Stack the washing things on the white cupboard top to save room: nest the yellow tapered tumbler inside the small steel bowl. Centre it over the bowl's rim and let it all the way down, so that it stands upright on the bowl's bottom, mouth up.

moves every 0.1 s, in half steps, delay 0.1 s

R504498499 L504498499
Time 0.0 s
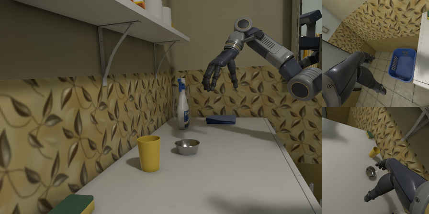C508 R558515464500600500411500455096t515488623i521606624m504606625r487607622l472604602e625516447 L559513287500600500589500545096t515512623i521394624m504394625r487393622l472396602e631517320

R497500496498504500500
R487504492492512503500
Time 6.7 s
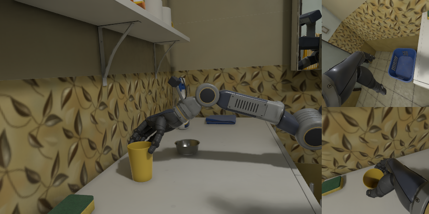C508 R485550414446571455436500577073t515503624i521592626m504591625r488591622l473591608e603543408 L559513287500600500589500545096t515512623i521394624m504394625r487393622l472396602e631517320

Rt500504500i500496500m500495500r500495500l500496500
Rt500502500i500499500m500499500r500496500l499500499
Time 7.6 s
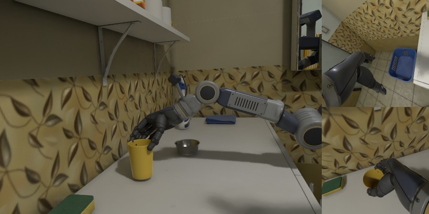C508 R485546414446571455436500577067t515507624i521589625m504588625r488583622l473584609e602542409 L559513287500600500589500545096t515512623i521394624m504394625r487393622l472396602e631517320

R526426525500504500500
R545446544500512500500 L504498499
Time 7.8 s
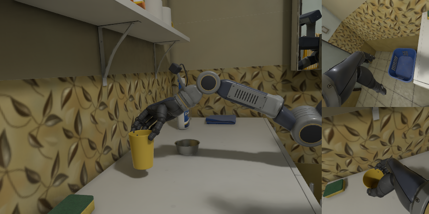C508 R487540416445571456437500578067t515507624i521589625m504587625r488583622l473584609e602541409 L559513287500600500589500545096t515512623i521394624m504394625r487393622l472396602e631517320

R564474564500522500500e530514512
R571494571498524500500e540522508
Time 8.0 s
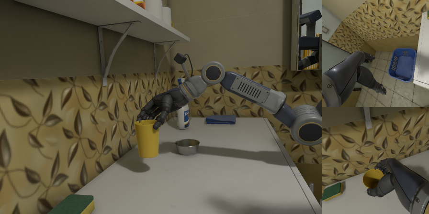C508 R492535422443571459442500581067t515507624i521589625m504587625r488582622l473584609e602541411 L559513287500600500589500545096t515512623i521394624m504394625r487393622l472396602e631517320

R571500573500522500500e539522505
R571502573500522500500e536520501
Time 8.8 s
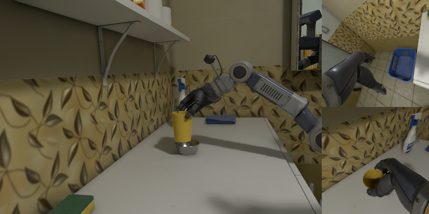C508 R522536457431570481474500597067t515507624i521589625m504587625r488582622l473584609e619550412 L559513287500600500589500545096t515512623i521394624m504394625r487393622l472396602e631516320

R533498530500510500500
R518498516
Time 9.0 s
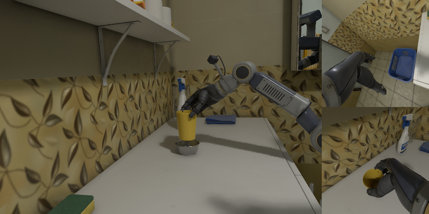C508 R526536461431570484478501598067t515507624i521589625m504587625r488583622l473584609e620550412 L559513287500600500589500545096t515512623i521394624m504394625r487393622l472396602e631516320

hold
hold
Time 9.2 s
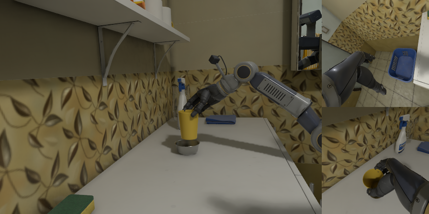C508 R526536461431570484478501598067t515507624i521589625m504587625r488583622l473584609e621550412 L559513287500600500589500545096t515512623i521394624m504394625r487393622l472396602e631516320

hold
R495510505
R489522508
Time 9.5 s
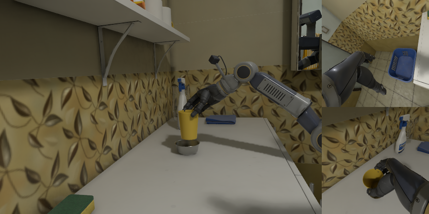C508 R526536461431570484478501598067t515507624i521589625m504587625r488582622l473584609e621550412 L559513287500600500589500545096t515512623i521394624m504394625r487393622l472396602e631516320

R493532505
R500538502
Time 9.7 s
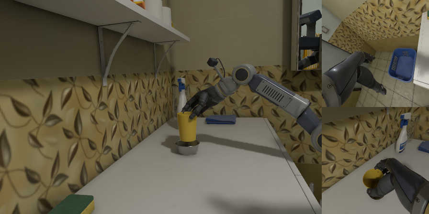C508 R524540463431570484478501598067t515507624i521589625m504587625r488583622l473584609e621551411 L559513287500600500589500545096t515512623i521394624m504394625r487393622l472396602e631516320

R504536499
R504528499
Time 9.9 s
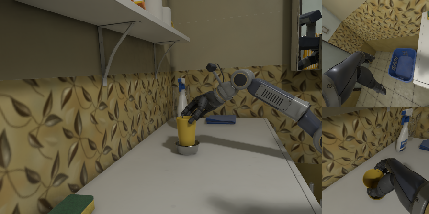C508 R524543463431571484478501598067t515507624i521589625m504587625r488582622l473584609e622551410 L559513287500600500589500545096t515512623i521394624m504394625r487393622l472396602e631517320

R504518497
R502512498
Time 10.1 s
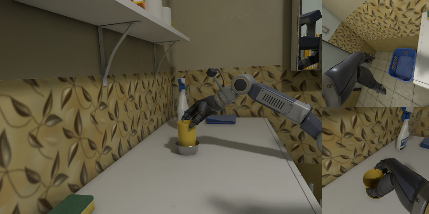C508 R524547463431570484478501598067t515507624i521589625m504587625r488582622l473584609e623552408 L559513287500600500589500545096t515512623i521394624m504394625r487393622l472396602e631517320

R502510500
R504506499
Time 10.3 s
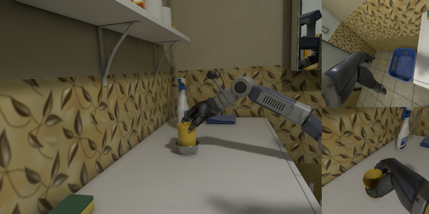C508 R524549463431570484478501598067t515507624i521589625m504587625r488583622l473584609e623553408 L559513287500600500589500545096t515512623i521394624m504394625r487393622l472396602e631517320

R504502499
Rt499513500
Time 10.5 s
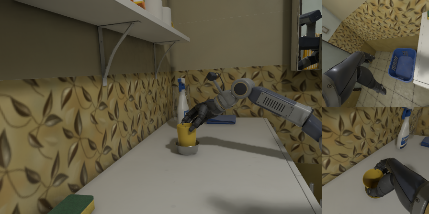C508 R524549463431570484478500598067t516507624i521589625m504587625r488582622l473584609e624553407 L559513287500600500589500545096t515512623i521394624m504394625r487393622l472396602e631516320

hold
hold
Rt499507500i500496500m500498500
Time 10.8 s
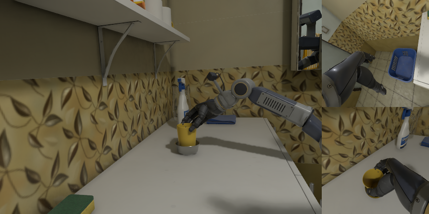C508 R524550463431570484478500598067t516506625i521589625m504587625r488582622l473584609e624553407 L559513287500600500589500545096t515512623i521394624m504394625r487393622l472396602e631516320

Rt500500499i500501500m500500501
Rt500499500i500502500m500502500r500502500l500502500
Rt500497500i500503500m500503500r500503500l500503500
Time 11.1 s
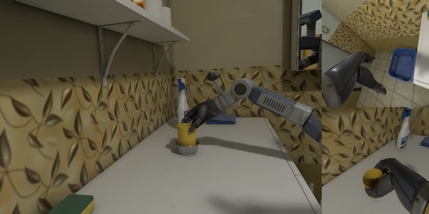C508 R524550463431570484478500598069t516505624i522590625m504588625r488582622l473584609e624553407 L559513287500600500589500545096t515512623i521394624m504394625r487393622l472396602e631517320

Rt500496500i500504500m500504499r500505500l500505500
Rt500492500i500507500m500508500r500512500l500507499
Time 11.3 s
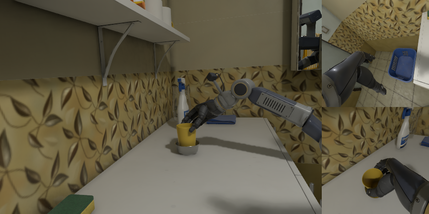C508 R524550463431571484478501598073t516503624i522592625m504590625r488585622l472588609e624553407 L559513287500600500589500545096t515512623i521394624m504394625r487393622l472396602e631517320

Rm500507500r500512500l500508497
Rt499495500r500510500l500508497
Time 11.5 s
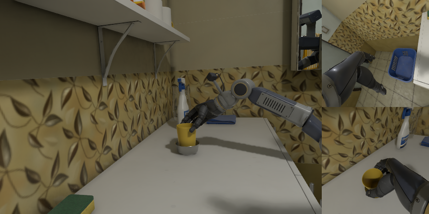C508 R524550463431570484478501598081t516499624i522596625m504594625r488591622l472592608e624553407 L559513287500600500589500545096t515512623i521394624m504394625r487393622l472396602e631517320

hold
hold
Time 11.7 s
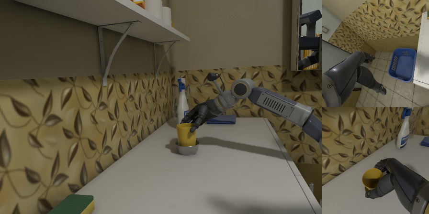C508 R524550463431570484478501598086t515497624i522598625m504597625r488597622l473595607e624553407 L559513287500600500589500545096t515512623i521394624m504394625r487393622l472396602e631516320

R508490499
R518474501
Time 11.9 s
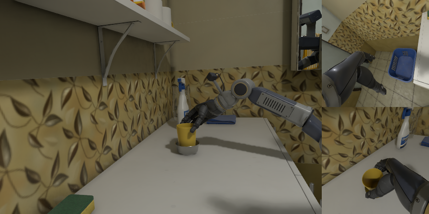C508 R525549463431570484478501598086t515496624i522598625m504597625r488598622l472598606e624553407 L559513287500600500589500545096t515512623i521394624m504394625r487393622l472396602e631516320

R531452506e503494518
R542434508
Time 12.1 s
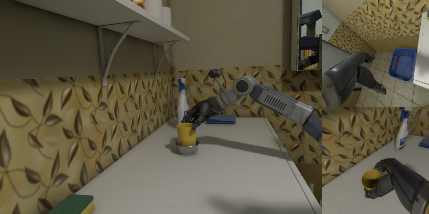C508 R528544464431570484478500598086t515496624i522598625m504597625r488598622l472598606e624553409 L559513287500600500589500545096t515512623i521394624m504394625r487393622l472396602e631517320

R548428509
R548426507
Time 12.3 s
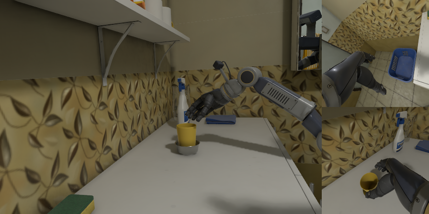C508 R532539464431570484478500598086t515496624i522598625m504597625r488598622l472598606e624552410 L559513287500600500589500545096t515512623i521394624m504394625r487393622l472396602e631517320

R541436506
R535448507
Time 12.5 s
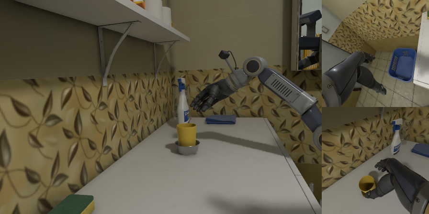C508 R536531465431570485479500598086t515496624i522598625m504597625r488598622l472598606e623551413 L559513287500600500589500545096t515512623i521394624m504394625r487393622l472396602e631517320

R525464505
hold
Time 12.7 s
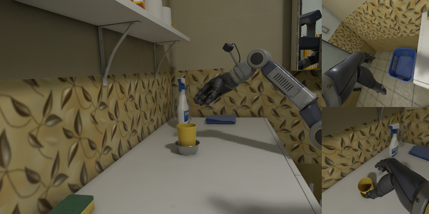C508 R540526466431570485479500598086t515496624i522598625m504597625r488598622l472598606e623549415 L559513287500600500589500545096t515512623i521394624m504394625r487393622l472396602e631517320

hold
R502498498
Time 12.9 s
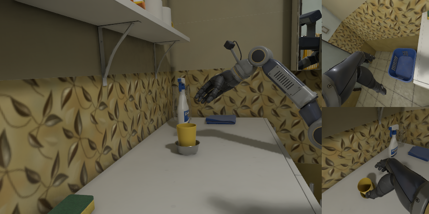C508 R540525466431570484478501598086t515496624i522598625m504597625r488598622l472598606e622549416 L559513287500600500589500545096t515512623i521394624m504394625r487393622l472396602e631517320

hold
hold
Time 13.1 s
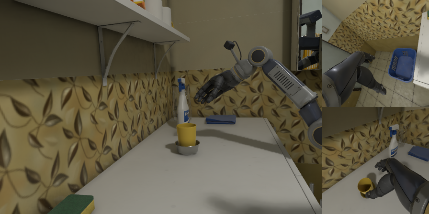C508 R540525466431570484478501598086t515496624i522598625m504597625r488598622l472598606e622549416 L559513287500600500589500545096t515512623i521394624m504394625r487393622l472396602e631517320

hold
hold
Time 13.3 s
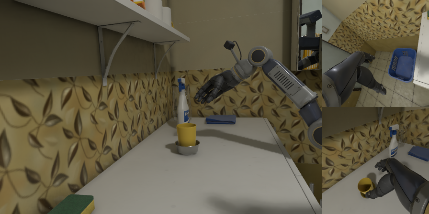C508 R540525466431570484478501598086t515496624i522598625m504597625r488598622l472598606e622549416 L559513287500600500589500545096t515512623i521394624m504394625r487393622l472396602e631517320

hold
hold
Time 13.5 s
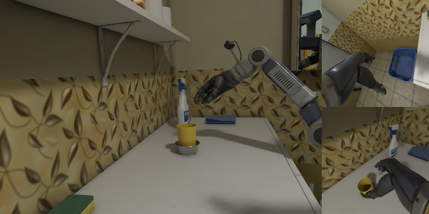C508 R540525466431570484478501598086t515496624i522598625m504597625r488598622l472598606e622549416 L559513287500600500589500545096t515512623i521394624m504394625r487393622l472396602e631517320

done
